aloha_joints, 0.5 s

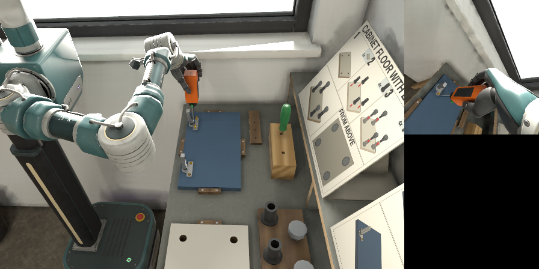R joints 93 23 -84 114 78 -59 -4, 442 139 224, 32 -1 -95, -4 100 -3, 36, tips 16 20 124, 22 70 125, 4 70 125, -12 70 123, -28 68 110. Torso joints 688. Base. Camera 608 -721 851, -11 70 -70, 99 10 -6
[1.616, 0.401, -1.467, 1.984, 1.367, -1.035, -0.065, 0.37, 0.016, 0.020, 0.124, 0.022, 0.070, 0.125, 0.004, 0.070, 0.125, -0.012, 0.070, 0.123, -0.028, 0.068, 0.110, 0.688, 0.000, 0.000, 0.000]

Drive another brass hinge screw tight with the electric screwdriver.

[1.602, 0.370, -1.481, 1.973, 1.322, -1.032, -0.019, 0.21, 0.014, 0.059, 0.109, 0.021, 0.048, 0.117, 0.005, 0.059, 0.121, -0.012, 0.061, 0.120, -0.028, 0.068, 0.110, 0.688, 0.000, 0.000, 0.000]
